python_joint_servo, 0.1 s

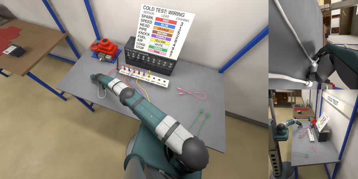R joints -64 93 32 1 -54, 435 731 1, 63 19 -75, -25 97 3, 13, tips 16 27 106, 17 67 108, 6 44 74. Torso joints 747. Base. Head 21 61. Camera 1 196 840, 45 17 -88, 35 -94 0
arm.servo_j([-1.119, 1.624, 0.553, 0.013, -0.940])
arm.gripper.move(0.013)
arm.move_thumb(0.016, 0.027, 0.106)
arm.move_index(0.017, 0.067, 0.108)
arm.move_middle(0.006, 0.044, 0.074)
torso.move(0.747)
base.move(0.000, 0.000, 0.000)
head.move(0.361, 1.072)

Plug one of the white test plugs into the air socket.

arm.servo_j([-1.119, 1.631, 0.542, 0.017, -0.939])
arm.gripper.move(0.006)
arm.move_thumb(0.017, 0.032, 0.107)
arm.move_index(0.017, 0.062, 0.108)
arm.move_middle(0.006, 0.044, 0.073)
base.move(0.000, 0.000, 0.001)
